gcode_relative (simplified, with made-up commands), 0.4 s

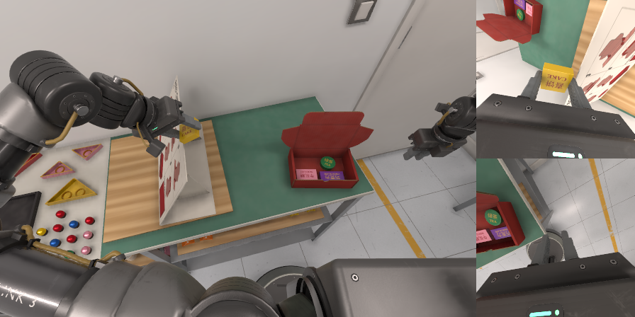R 489 -278 161, 11 0 -99, -2 -100 0, 24. L 470 391 331, 37 -44 -82, -7 87 -50, 50. Base. Camera 101 247 766, 54 3 -84, 0 -100 -3

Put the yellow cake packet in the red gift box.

T2 G91 G1 X35.5 Y-101.9 Z-36.1 A2.5 B-5.0 C-8.1 S48.4
